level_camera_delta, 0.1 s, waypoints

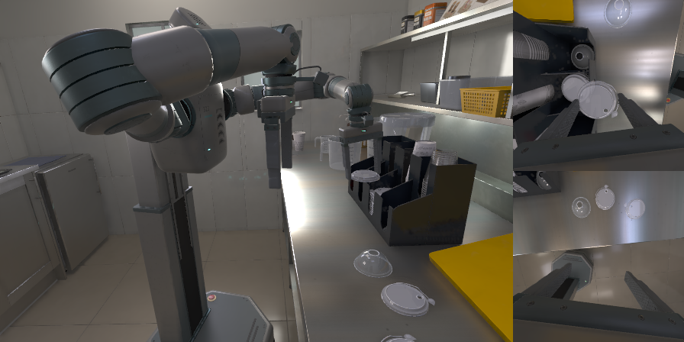R 45 191 593, 0 100 0, -28 0 -96, 128. L 350 313 914, 12 99 2, -99 12 -10, 93. Base. Camera 494, -2 30 95, 100 6 0

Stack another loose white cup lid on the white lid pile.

R500500500 L537493491500515498498 B500500500
